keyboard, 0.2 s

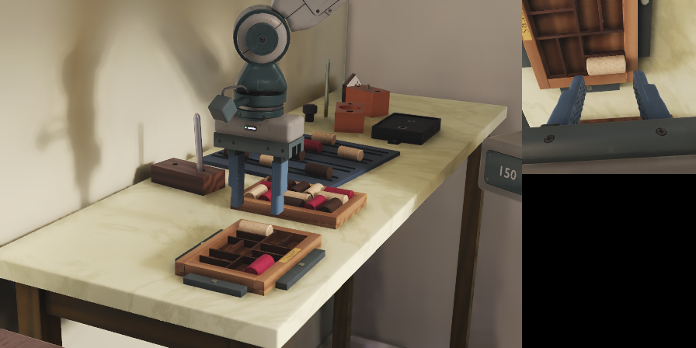R 2 372 1066, 0 100 0, -89 0 45, 49. Base. Camera 1248, 1 30 95, 100 -2 0

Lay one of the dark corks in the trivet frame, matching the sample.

> d5 r14 w29 e1 z2
